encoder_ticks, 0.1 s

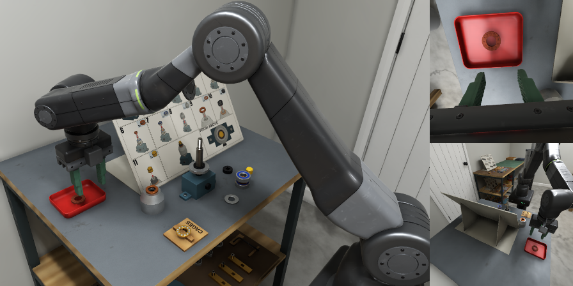R joints -28 53 56 0 71 27, 657 237 71, 1 0 -100, 1 -100 0, 49. Torso joints 419. Base. Camera 12 556 598, 56 -65 -51, -74 -67 5
1734,2647,2690,2045,2852,2357,49,419,0,0,2048

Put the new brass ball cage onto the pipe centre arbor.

1724,2571,2821,2046,2798,2367,49,419,0,0,2048
